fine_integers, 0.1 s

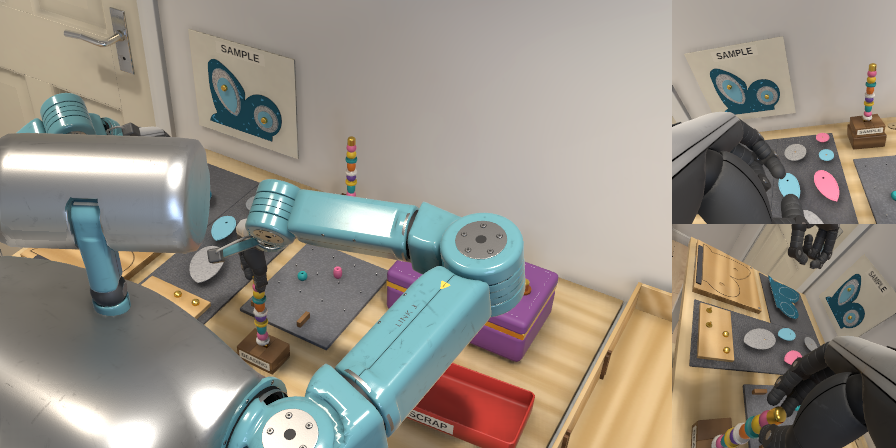R 425 59 175, 0 -1 -100, 67 74 0, 17, tips 15 31 124, 24 63 125, 6 64 126. L 512 281 220, 18 -47 -87, -94 -35 0, 10, tips 18 -29 106, 18 -65 108, 6 -44 74. Base. Camera -341 -551 1026, 68 41 -61, 52 -85 0
42493,5871,17457,11209,29295,-67,1747,1454,3108,12381,2424,6340,12491,630,6371,12565,51214,28081,21991,22825,-15850,6124,1013,1790,-2909,10634,1790,-6484,10752,636,-4359,7380,0,0,0

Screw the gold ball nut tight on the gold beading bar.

42634,5841,17457,5007,30956,-49,1750,1468,3156,12385,2422,6347,12490,627,6363,12568,51232,28124,21987,22829,-15850,6122,1014,1784,-2855,10675,1787,-6481,10744,636,-4364,7397,1,5,-1
